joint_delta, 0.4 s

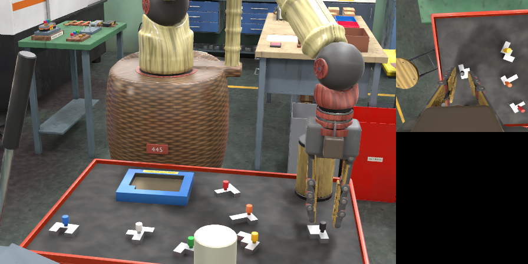R joints -32 51 12 62 0 54 35, 675 405 54, 1 0 -100, -5 -100 0, 32. Torso joints 285. Camera 1613 264 559, -93 -10 -35, -11 99 1

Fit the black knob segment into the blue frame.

R500510507500500483500493
